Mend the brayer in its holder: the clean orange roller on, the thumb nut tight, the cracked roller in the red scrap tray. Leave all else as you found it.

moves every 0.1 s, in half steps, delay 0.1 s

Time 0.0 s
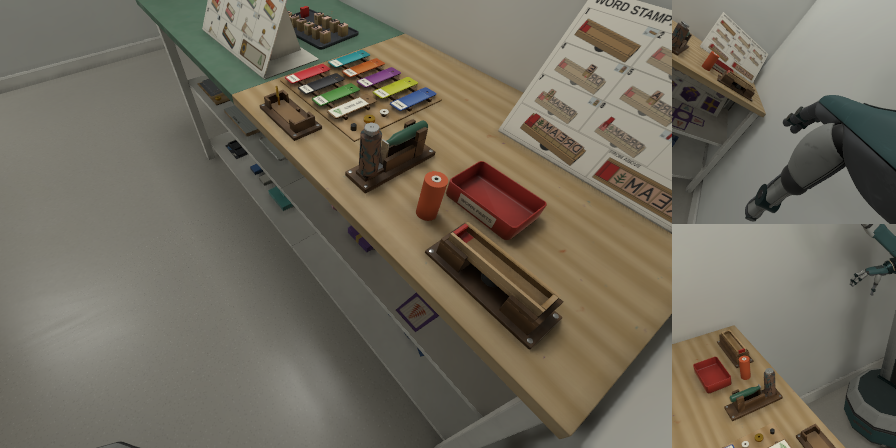C551 R418581243545588512587454514096t515488623i523605624m506606625e431485242

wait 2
Ri501500500
Ri502500500m501500500
Rm502500500
Rm502500500
hold
Ri501500500
hold
Rt500501500i501499500m500499500
R512498505500500502500t500511501i500485501m500488500
R531494512497498508500t500512501i500485501
R555490520495496514500t500515501i500487500m500488500
R573488525495496518500t500513500i500489500m500488500
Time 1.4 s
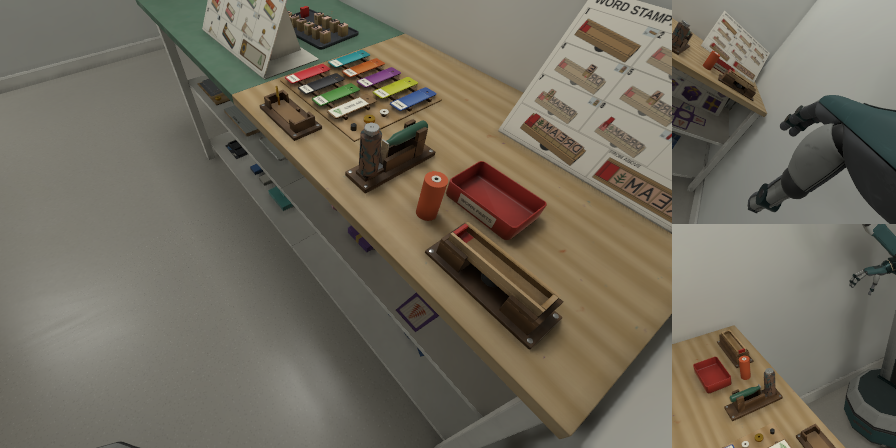C551 R420581244543590512588456515084t515497624i524593626m506597625e432480242

R584486529495496520500t500513500i500488500m500488500
R592484532495496520500t500512500i500488500m500488500
R594482532493496522500t500511500i500495500m500488500
R592482532492496524500t500503500i500495500m500495500
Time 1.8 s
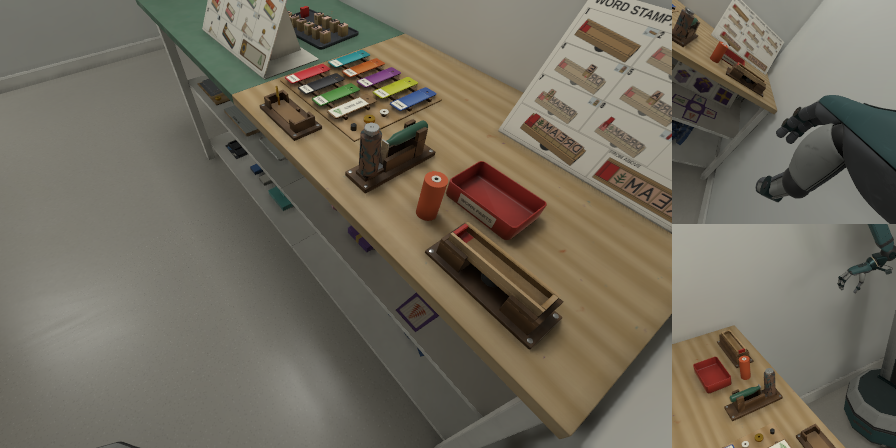C551 R437579250530595510593469519055t515512624i524579625m506583625e430457244

R592482534493496522500t500502500m500495500
R594484534493496522500t500498500i500499500m500499500
R592486532493496522500t501512498i499495499m500493498
R584486529493496520500t500503500i500499500m500498500
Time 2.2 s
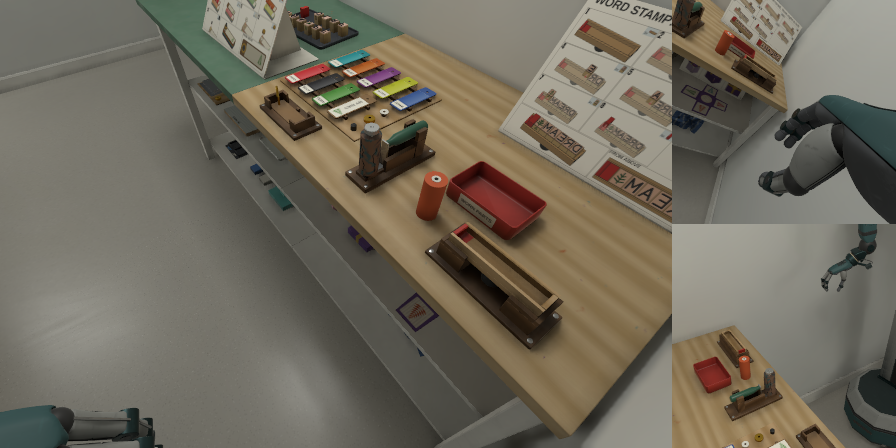C551 R457575257514599505596485523044t515516624i524575625m506576625e425440245

R571488525493496518500t501514498i499492499m500493499
R555490520495498514500t499497501i500502501m500502501
R533494512497498508500i500502500
R514496505
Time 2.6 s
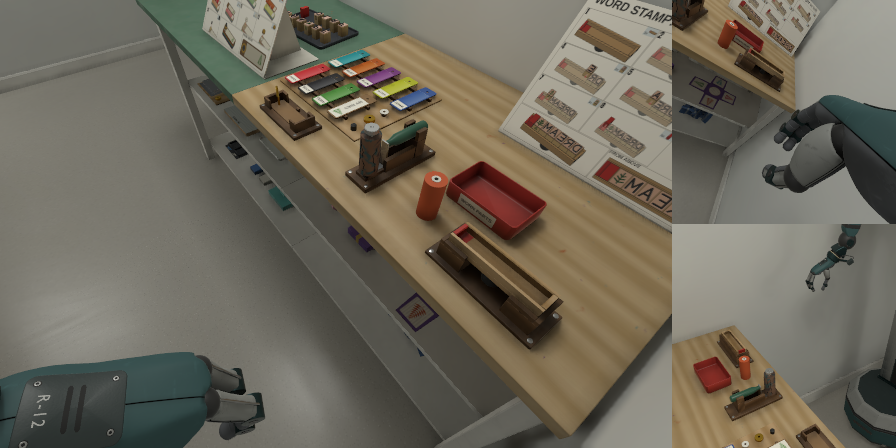C551 R472573262501600501597499526030t516526624i523570625m506571625e423436245

hold
hold
hold
B503500501
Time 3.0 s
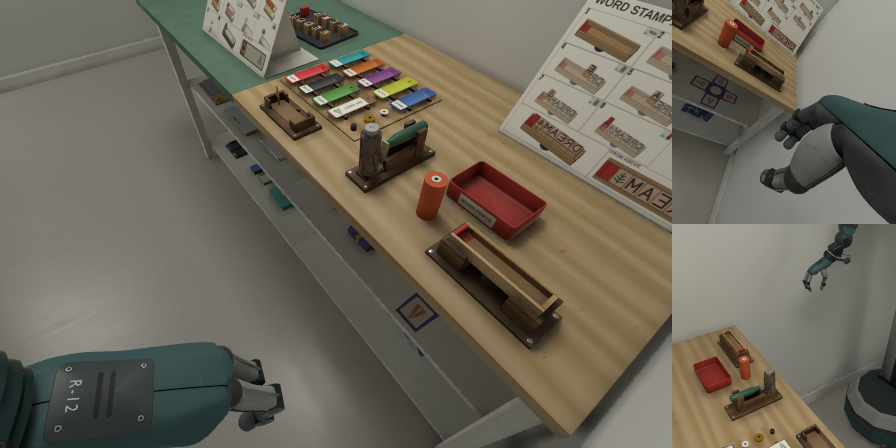C551 R474573263500600500596500527039t515520625i523574625m506574625e423435245

B510500504
B520500508
B530500513
B539501517
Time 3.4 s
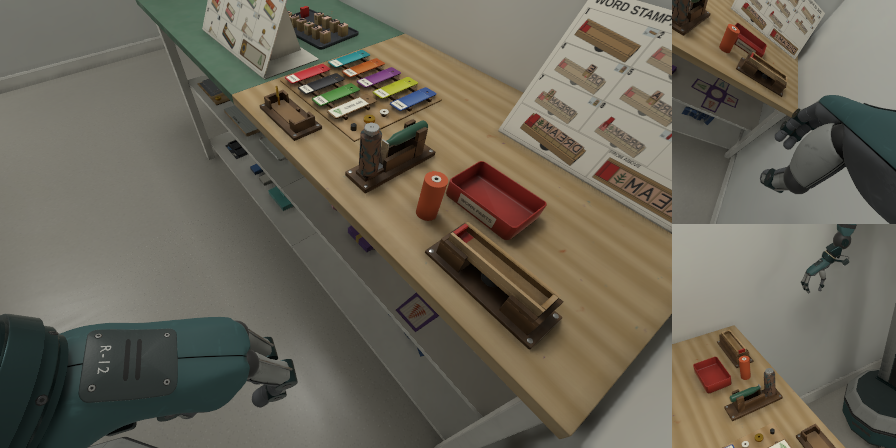C551 R477572269500600500596500528040t515520625i523574625m506574625e426435249

R502502502 B547501521
R500502502 B554501522
B560501524
B564502527
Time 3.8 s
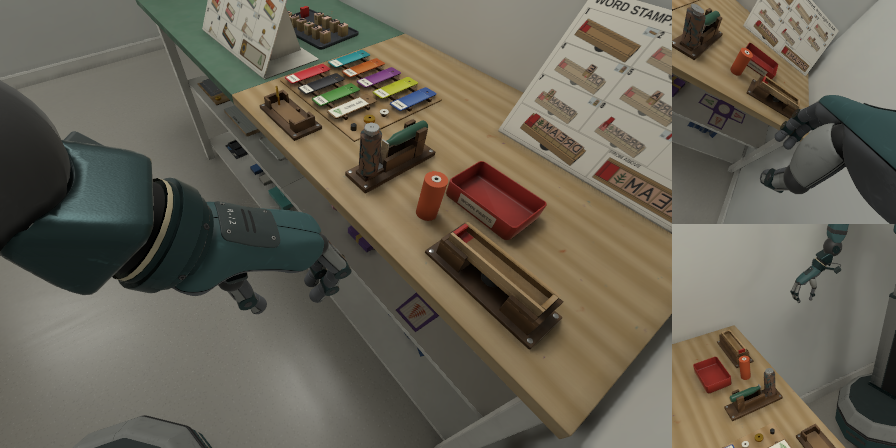C551 R490573297500600500594500535040t515520625i523574625m506574625e441436275

R502500502 B567502529
B569502528
B569502528
B568502528
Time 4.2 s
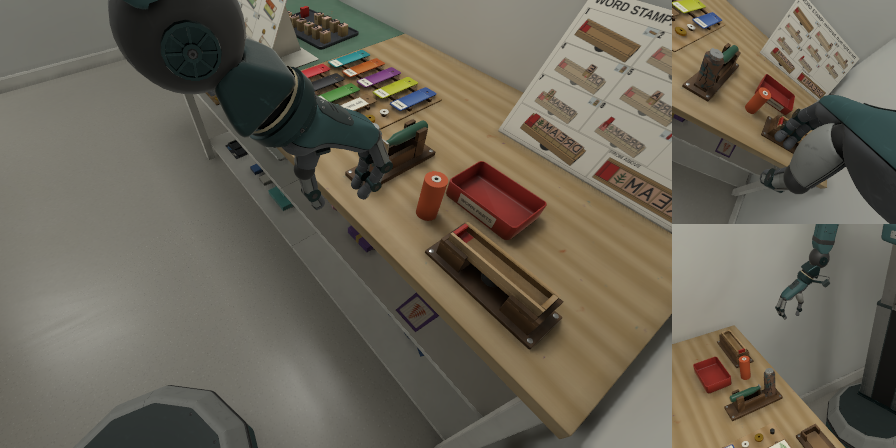C551 R501573327500600500591500542040t515520625i523574625m506574625e452436297

B565502527
B560502525
B554501522
B548501518
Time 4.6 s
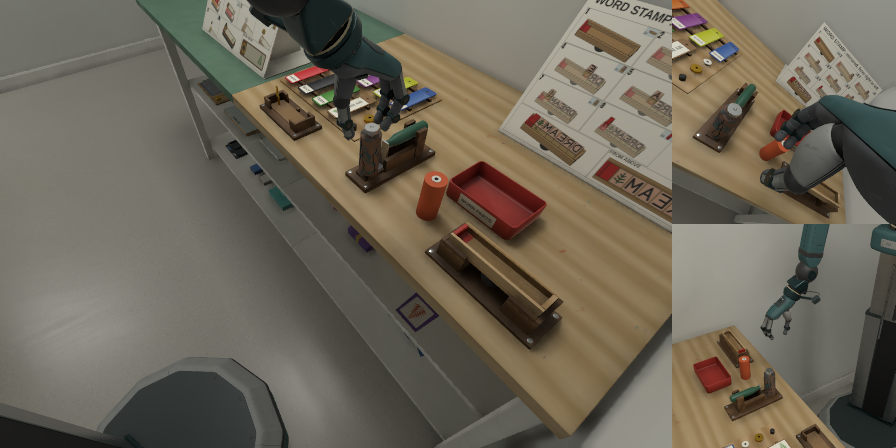C551 R510573359500600500587500549040t515520625i523574625m506574625e464436326

B540501516
B530501513
R498498496 B520500508
B510500503
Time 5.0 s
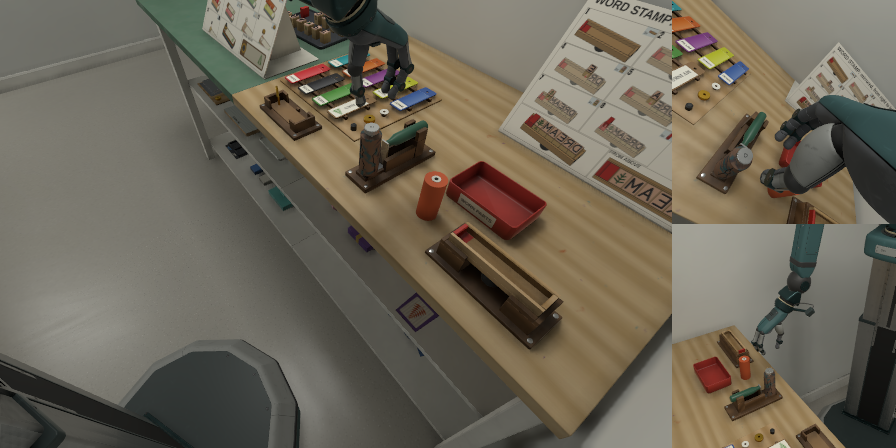C551 R515573379500600500585500553040t515520625i523574625m506574625e471435347

hold
hold
hold
hold
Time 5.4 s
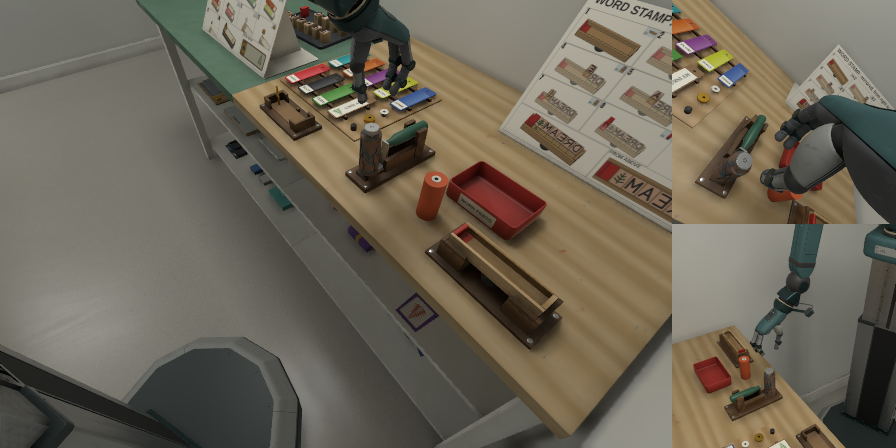C551 R515573379500600500585500553040t515520625i523574625m506574625e472435348

hold
R500500500
hold
hold
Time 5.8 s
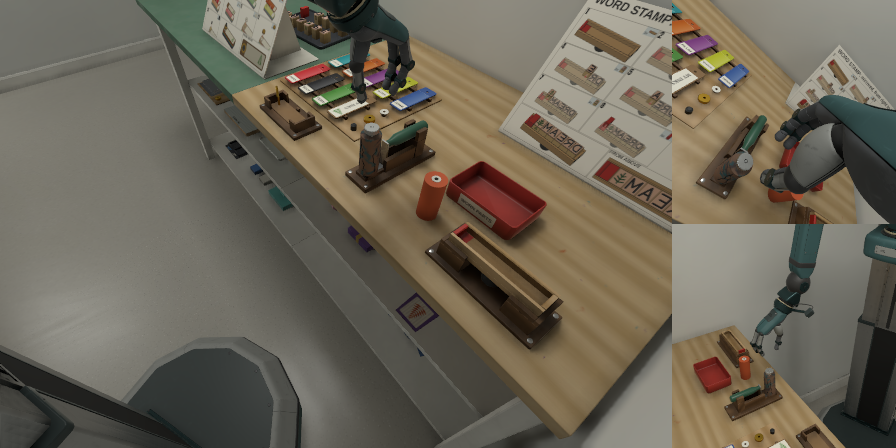C551 R515573379500600500585500553040t515520625i523574625m506574625e471435348

R500504502t500501500m500499500
R500518504504506502500i500499500
R500536506508510505500
R499550510510512503500
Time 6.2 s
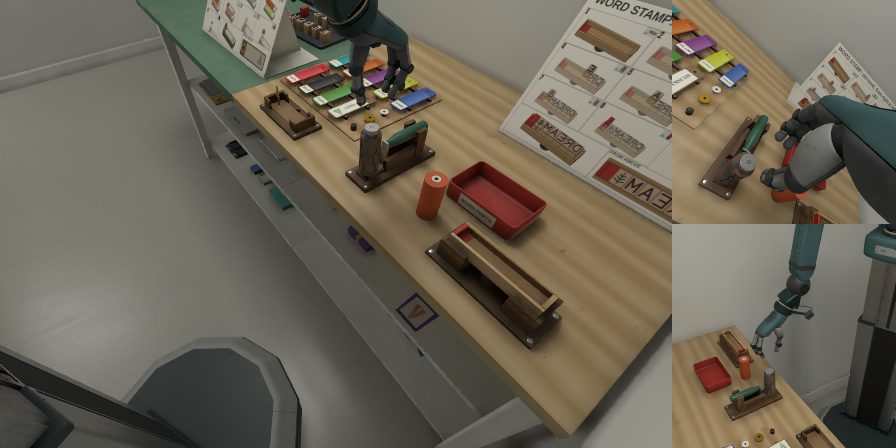C551 R515575380499600502586500551038t515520625i523574625m506574625e472437348

R497558512512512501500
R497558508512512499500
R498554504512512499500
R500542500512512501500
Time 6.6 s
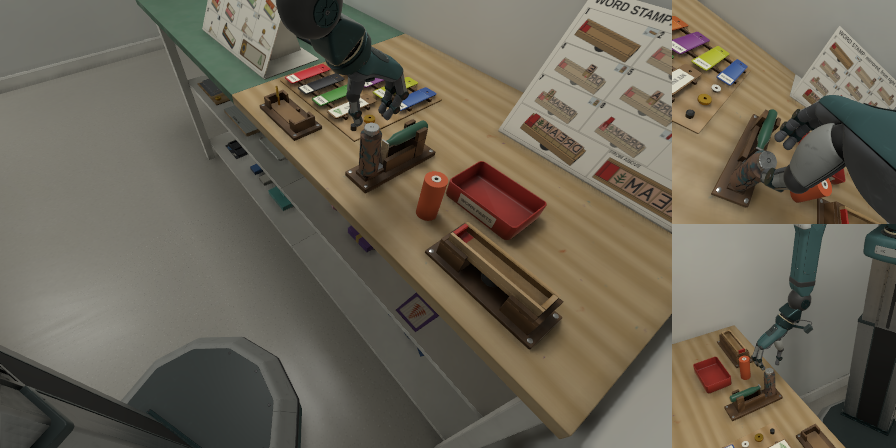C551 R514587382499599510590497543038t515521625i523573625m506573625e475449351

R500530498510512501500
R500516498506508500500
hold
hold
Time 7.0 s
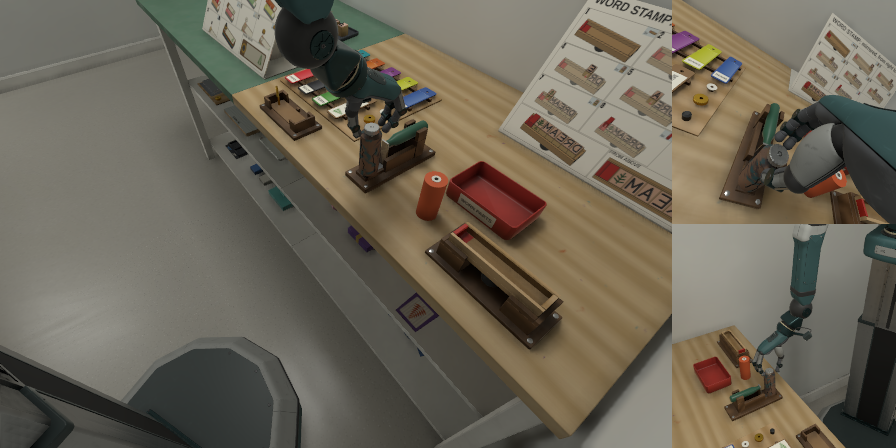C551 R514593382499599516593495537038t515521625i523573625m506573625e477456352

hold
Rt500506500i500496500m500495500
hold
Ri500496500m500495500
Rt500501500i500501500m500499500
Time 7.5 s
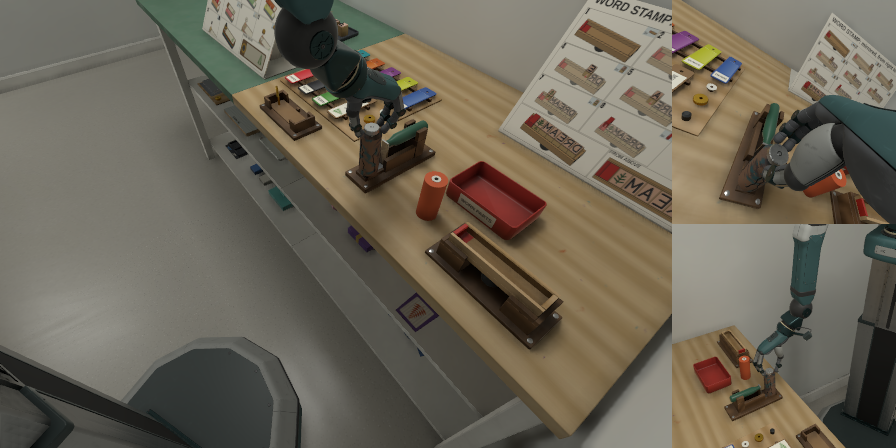C551 R514593382499599516593495537029t515525625i523570625m506569625e477456352

Rt501509498i500497500m500496499
Rt501518495i499492498m500492497
Rt502526491i499487497m500487495
Rt504535483i498482494m499482492
hold
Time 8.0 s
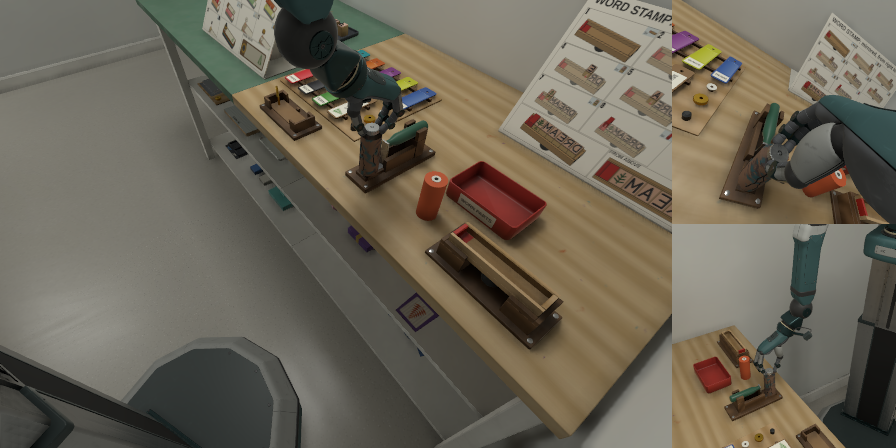C551 R514593382499599516593495537020t516531623i523567625m506566625e477456352

Rt504534484i498482494m499481492
hold
Rt503530487i498484495m501483493
Rt502525490i497487497m501487495
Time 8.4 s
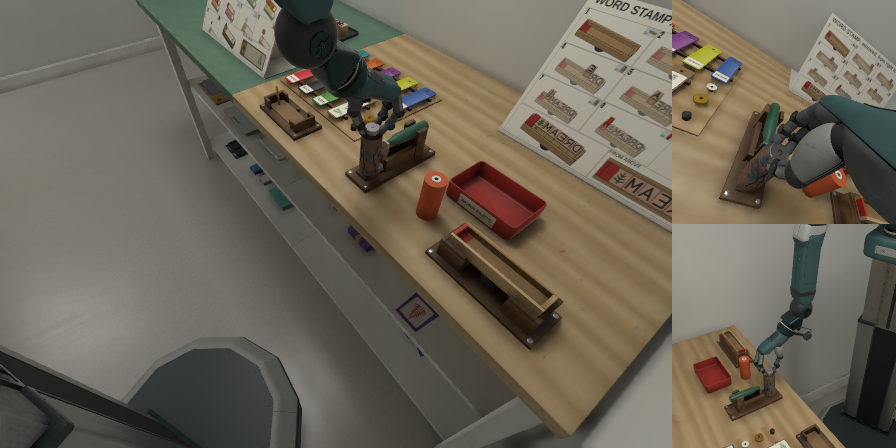C551 R514593382499599516593495537018t516532623i525566625m505565624e477456352

Ri497488496
R500500500498498500500
R500500502496494498500
R498500502496494498500
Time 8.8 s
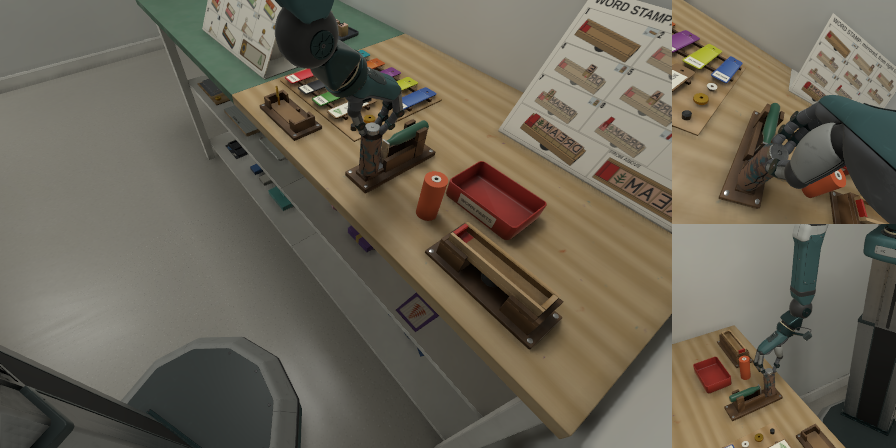C551 R514593382499599515592495538019t516532624i523566625m505565625e477456352

R500500502496496498500
R500500502496496500500
R500500502496494498500
R500500502496494498500
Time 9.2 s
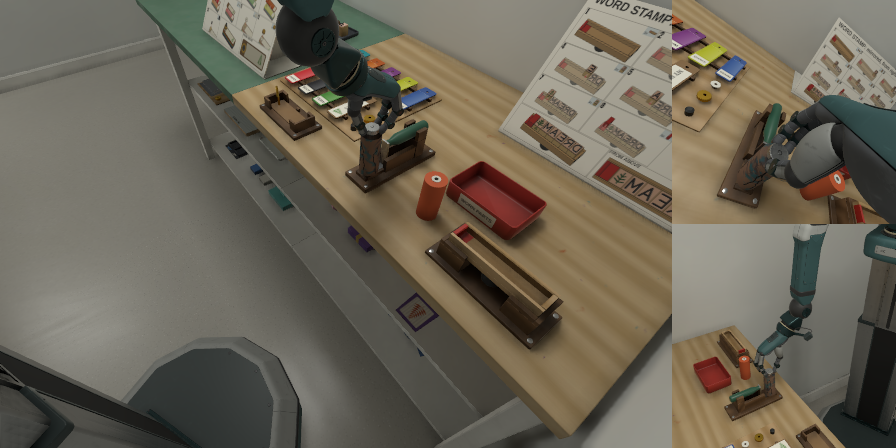C551 R514593383499599513591495542019t516532624i523566625m505565625e476456352

R498500502496496498500t502529487i498485495m500485493
R498500502496496498500t502533484i498483494m500483492
R498500502496494498500t502534483i498482494
R498500502496494498500
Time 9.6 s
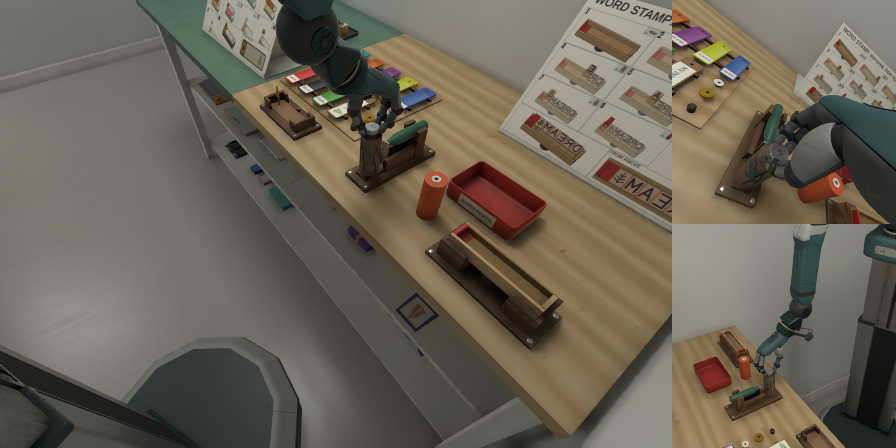C551 R514593383501600510589495546018t517533623i524566625m505565624e476456352

R500500504496494498500
hold
R500500504496494498500
R498500504496494498500
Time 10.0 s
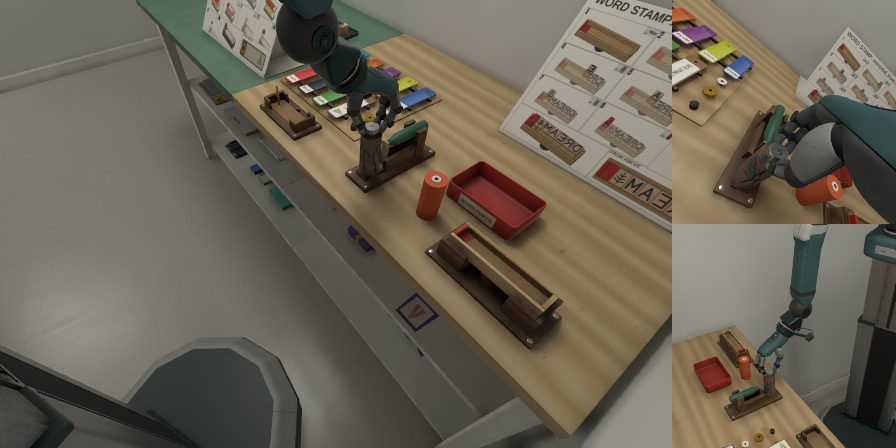C551 R514593383502600508587495548018t518533623i524566625m505565624e476456352

R498500504496494498500
R498500502496494498500t499533484
R498500502496494498500
R498500504496494500500
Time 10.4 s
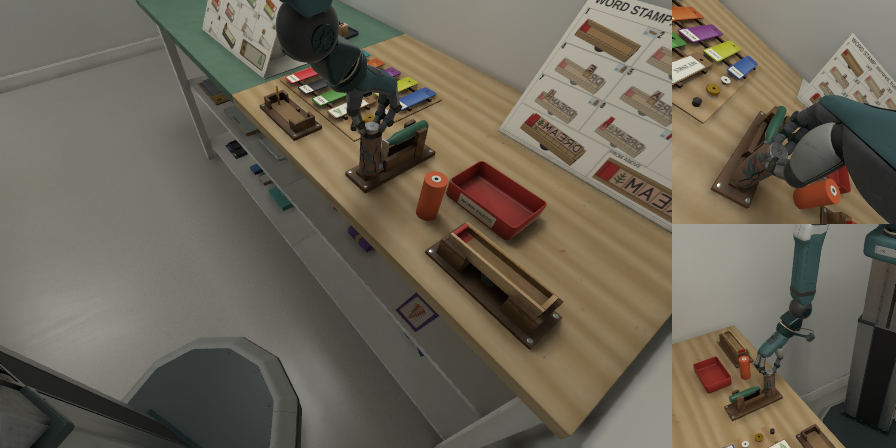C551 R514593383503600505585495552018t518533623i524567625m505564624e476455353

hold
hold
R500500502500498498500
hold
Rt497533484i497481493
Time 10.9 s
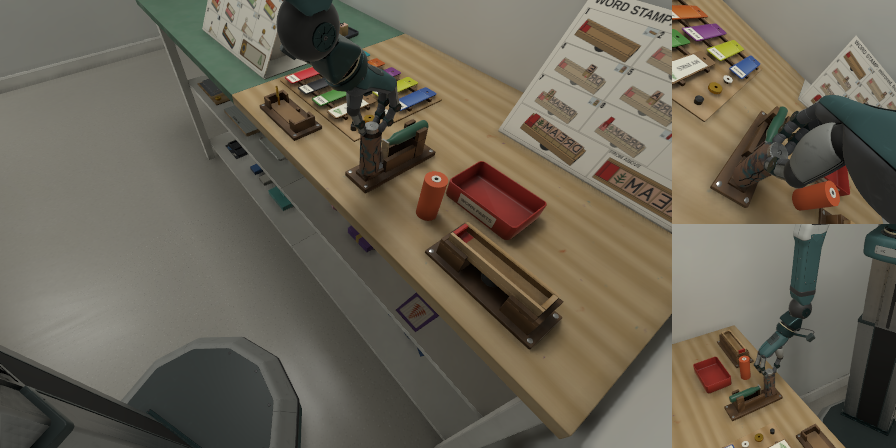C551 R514593383504600504584495554017t519533623i524566625m505564624e476455353

R498500502498498500500
R498500504496496500500
R498500504496494498500
R498500502496494498500
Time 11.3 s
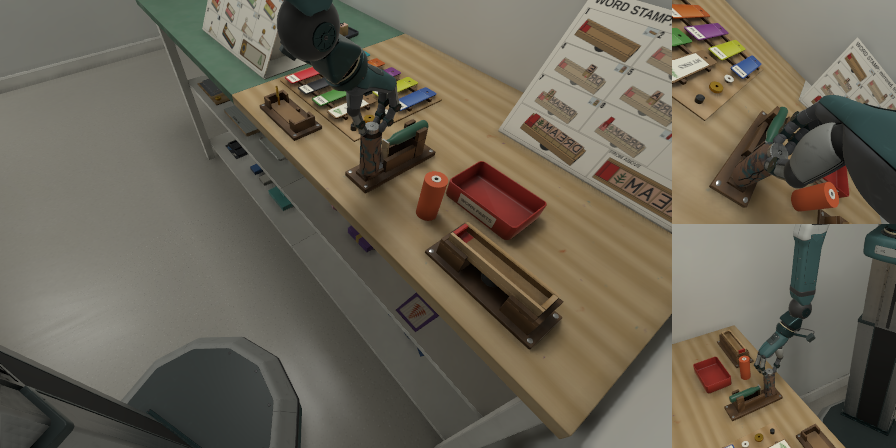C551 R514593383504600503583495555018t518533623i523567625m505564624e476455353

R498500502496494498500
Rt496533484
hold
hold
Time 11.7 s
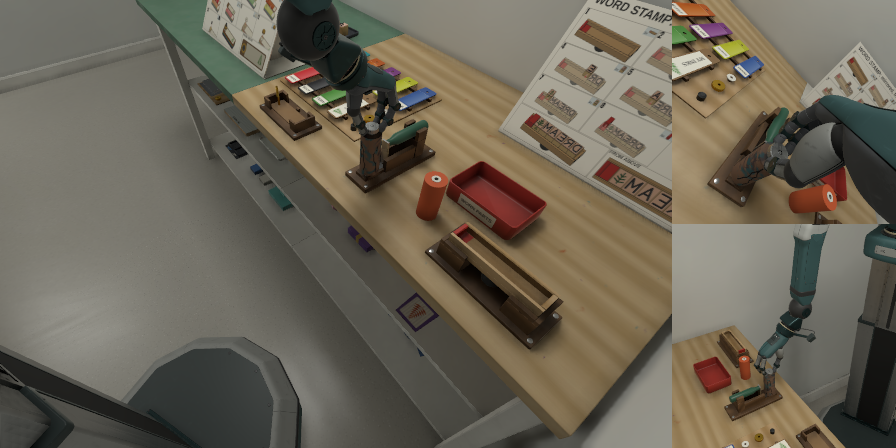C551 R514593383505600501582495558018t518533623i523567625m504564624e476455353

hold
R498500504t495533484
R496500506
hold
Rt494533484
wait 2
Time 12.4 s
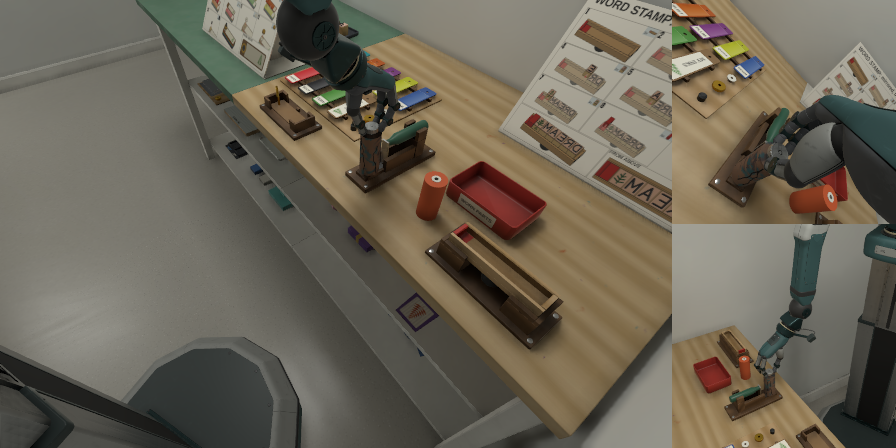C551 R514593383505600501582495558018t518533623i523567625m504564624e475455353

R498500504498496498500
R498500504498494498500
R496500504496494498500t493533484
R496500506496494498500
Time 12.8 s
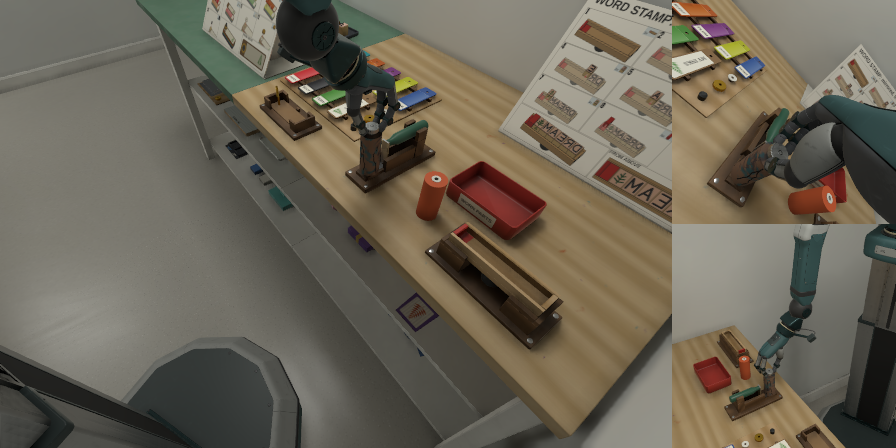C551 R514593383506600500581495559018t518533623i523567625m504564624e475455353

hold
hold
hold
hold
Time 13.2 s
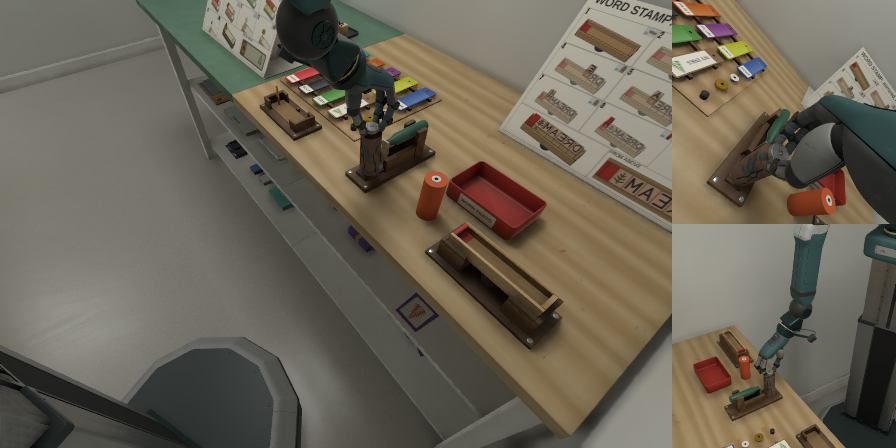C551 R514593383507600500580495560018t516533623i523566625m504565625e475455353

hold
hold
hold
R498500504498494498500
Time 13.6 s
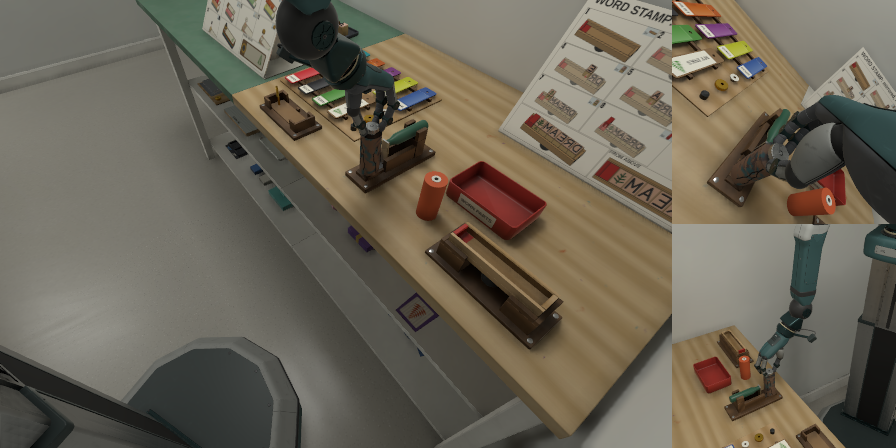C551 R514593383507600500580495560018t515533623i523566625m504565625e475455353

R496500506496492498500
R496500506496492498500
R498500504496494498500
R498500504498496498500t497532485i499482494m501481491
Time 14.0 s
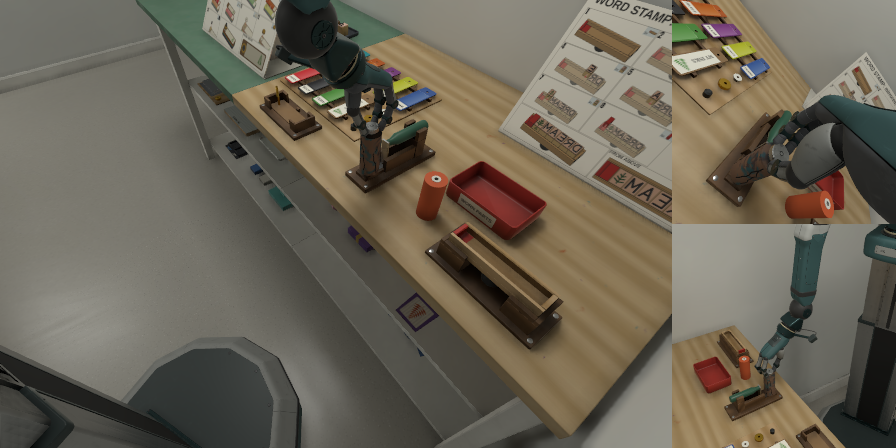C551 R514593383508600498577495563018t512533623i523565624m504566625e475455354

hold
Rt505532485i498486495
Rt511532486i498490496
R500498498
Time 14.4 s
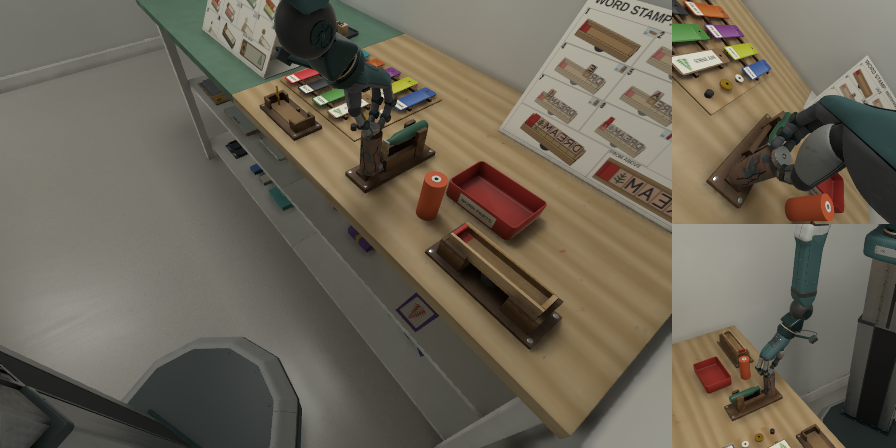C551 R513593384509600497576495564015t501533622i524559623m506567625e475455354

Rt515532486
R502498496
R502498494t516533485
R502498494
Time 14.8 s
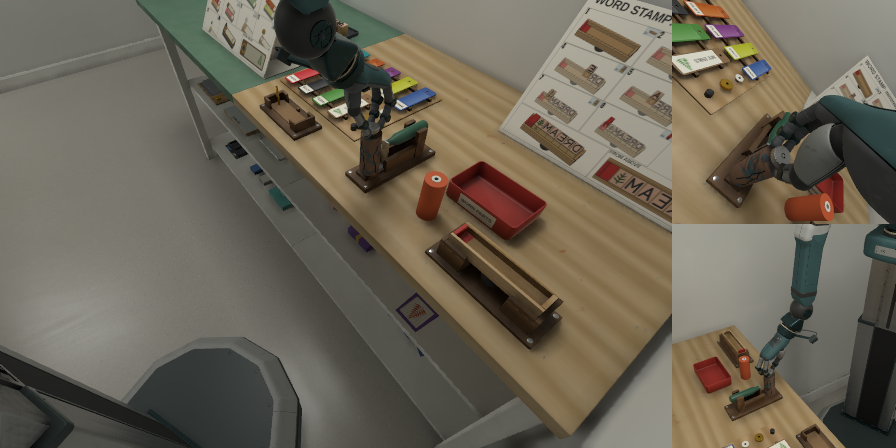C551 R513593384509600497576495565016t504533622i524561623m506567625e475455354

R502498496t514533485i497488496m499479490
hold
R502498498
Rt510534484i496485494
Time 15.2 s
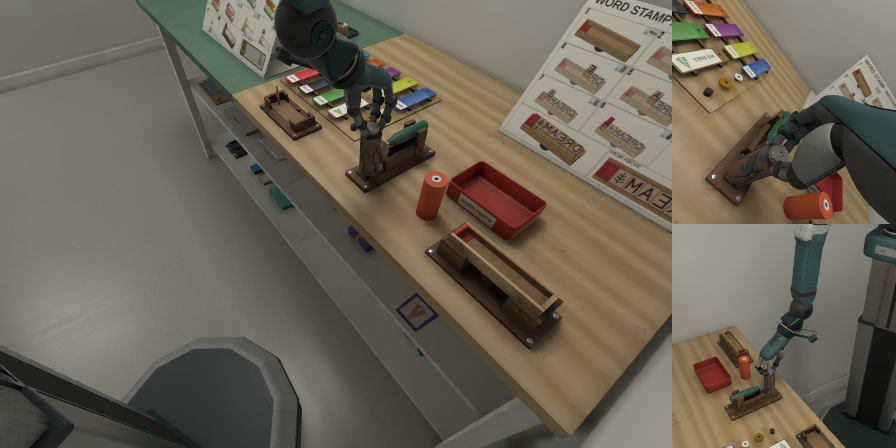C551 R514593383509600497576495564018t511532623i524564624m506566625e475455354

Rt509527489i497488496m499484493
Rt508523492i497490497m500487495
Rt507519493i498492497m500489495
Rt506516495i498493498m500490496
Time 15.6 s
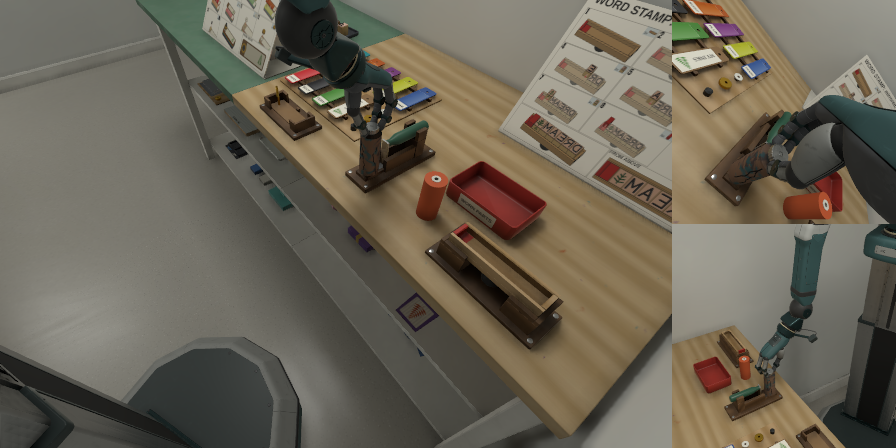C551 R514593383509600497576495564019t513531624i523565625m506566625e475455354

Rt505515495i499493498m500491496
R500498498500500500500t504513496i499494498
Rt504512497i499494499m500492497
Rt502506499i499497500m500496499
Rt499500500i499500500m499500500
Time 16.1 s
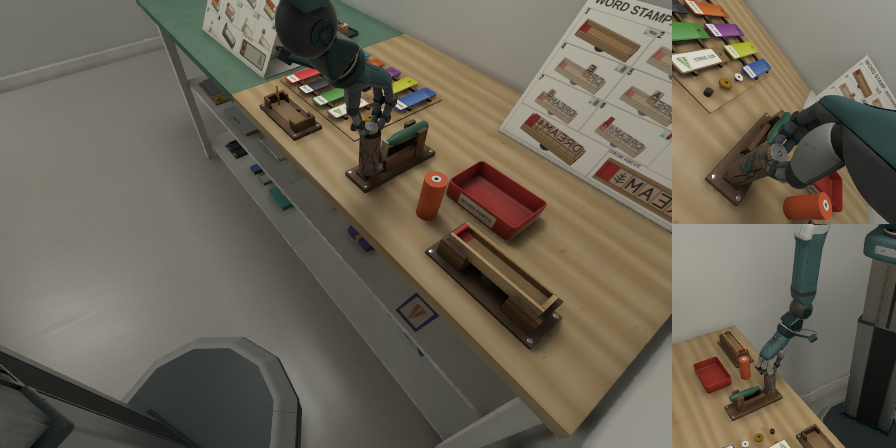C551 R514593383509600497576495565020t515531624i524566625m507566625e475455354

Rt500498500i500502500m500502500
Rt500496500i500504500m500504500
Ri500504500m500504500
hold
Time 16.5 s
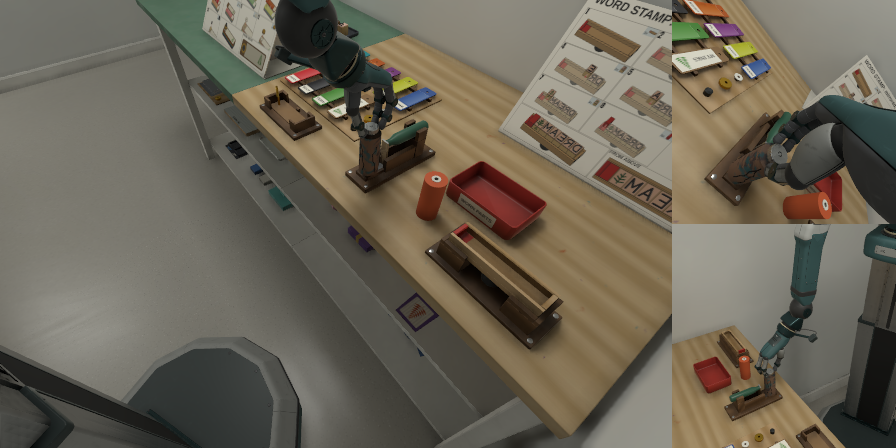C551 R514593383509600497576495565026t514527624i523569625m507569625e475455354

Rt500497500i500499500m500501500
Rt501497500i500499500
R502500498502504502500i501500500
R504498498503510508500i500501500
R506498498503514512500t500499500
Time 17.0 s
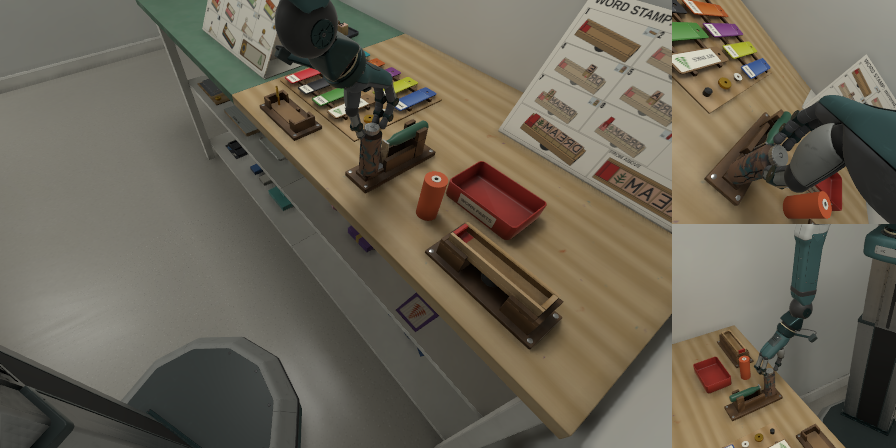C551 R514593383509600497577495564031t515524624i524569625m507571626e475455353

R508498499505516512500
R504498498503512508500
hold
R500498500
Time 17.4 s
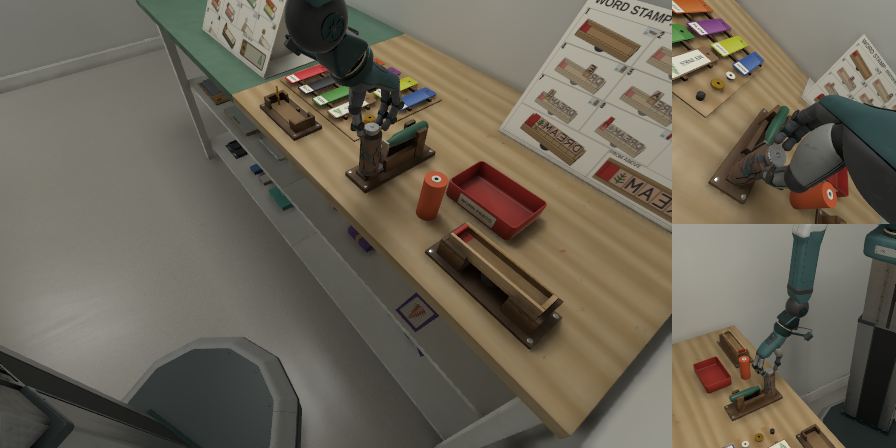C551 R515592383500600500583500555032t515523624i523570625m507571626e476454352

R500500500500500500500
hold
hold
Ri500501500
R500500502
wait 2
Rt500501500m500498499
Rt500504500i500496500m500494499
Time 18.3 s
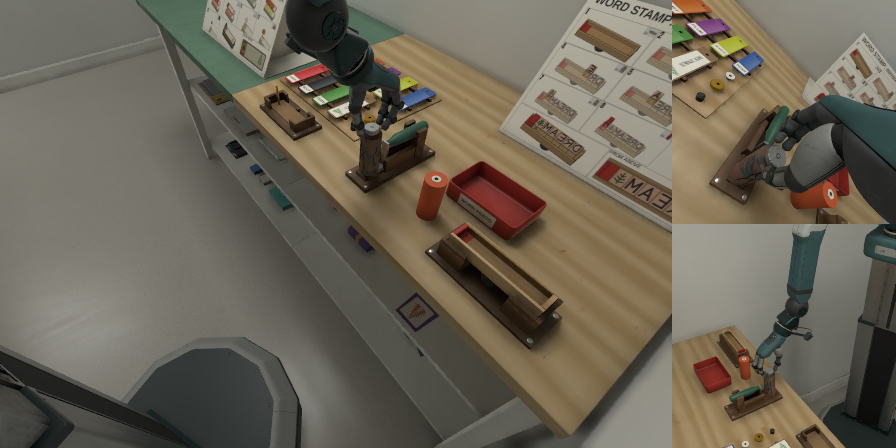C551 R515592383500600500583500555033t515523624i523571625m507571626e476454353

Rm500495500
Rt500504500m500496500
Rt500504500i500496500m500496500
Rt500499500i500496500m500495500
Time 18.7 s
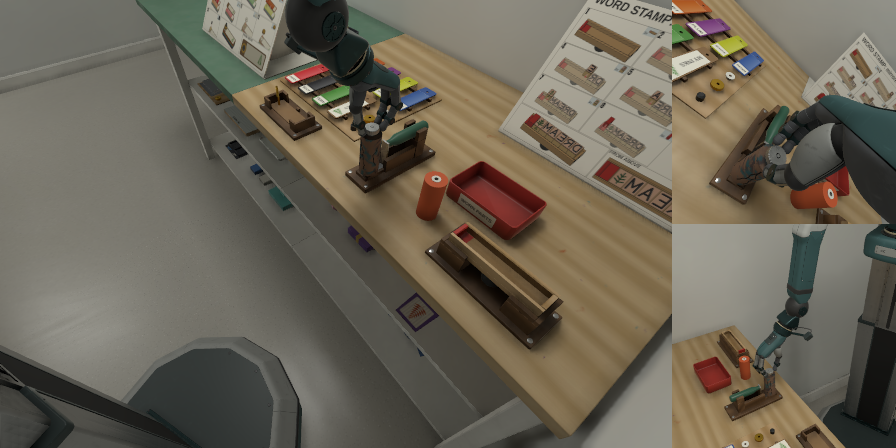C551 R515592383500600500583500555025t515526624i523567625m507566625e476454353

Rm500501500
Rt500501500i500501500m500499500
Rt501508499i500499500m500498499
Rt501512498i500497499m500495498
Rt501510498
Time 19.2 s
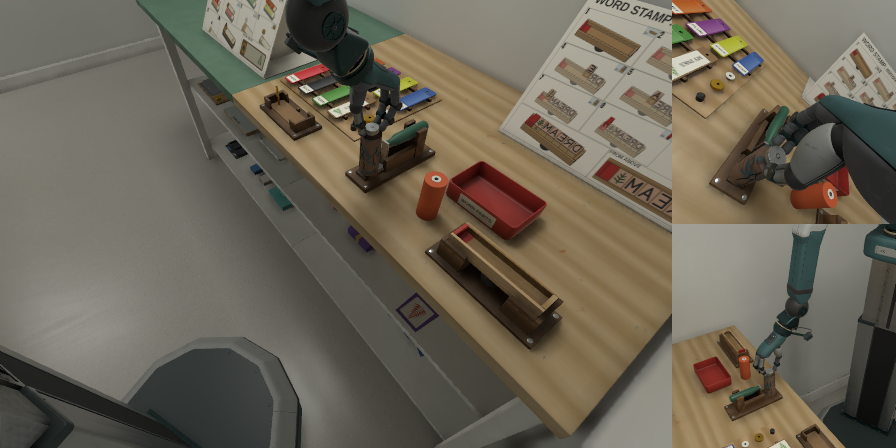C551 R515592383500600500583500555022t515528624i524565625m507564625e476454353

Rt500510498i499495499m499494498
hold
hold
Rt501510497m500494498
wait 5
Rt501512497i499494498m500495498
Rt500499500i501502500m498502500
Rt500495500i502505500m497504500
Rt502495500i500505500m496503500
Rt504497500i497504500m496500500
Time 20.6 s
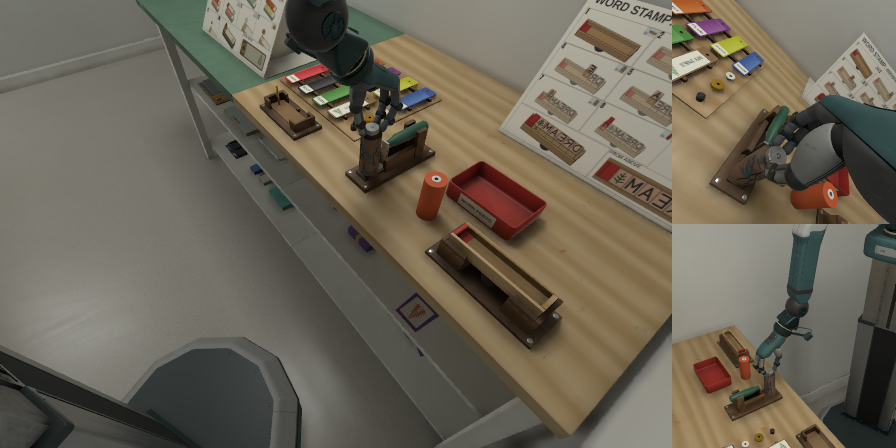C551 R515592383500600500583500555025t515526624i524566625m505566625e475454353

Rt506499500i495503500m495497500
Rt506501500i495502500
Rt503505500i497498500m499496500
Rt500511498i498493499m502493498
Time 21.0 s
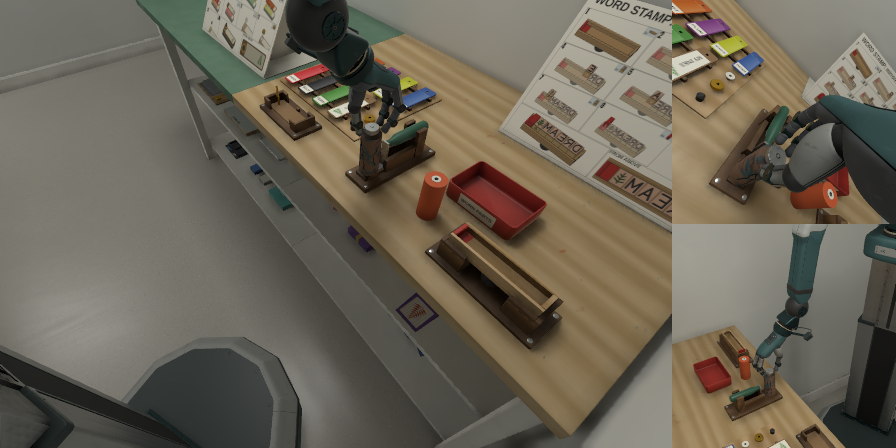C551 R515592383500600500583500555029t520523624i520570625m499565625e476454353

Rt498516497i499488499m504491498
Rt495514497i500489498m504493498
Rt495512497m503495499
Rt494512497i502491498m503496499
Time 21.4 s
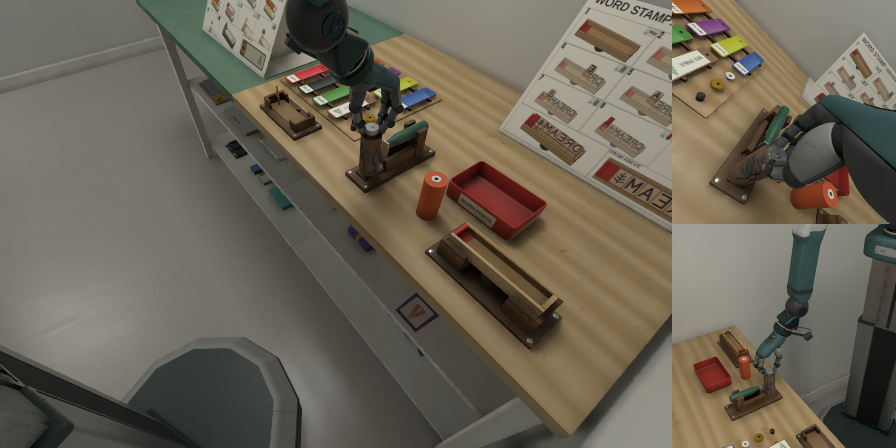C551 R515592383500600500583500555019t520529624i518565625m502560625e476454353

Rt494513496i503491498m503496498
Rt493514496i504490498m504497498
Rt494515496m504497498
Rt495516496i502490497m505496497
